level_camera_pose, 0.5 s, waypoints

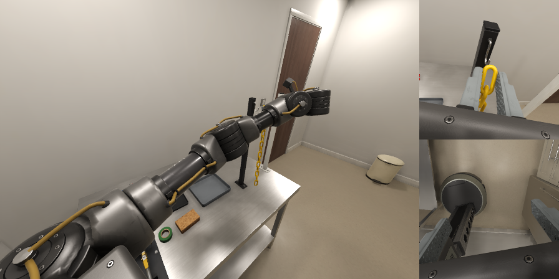R 474 168 -112, 0 100 0, 80 0 -61, 110. L 260 158 628, -35 30 89, 92 -6 38, 20. Base. Head 37 27. Camera 706, 0 45 89, 100 0 0
R618542222500600500580500439110 L565540407465530589592494538020 B500500500 E500500

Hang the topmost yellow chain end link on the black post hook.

L562541415467527590593492536000
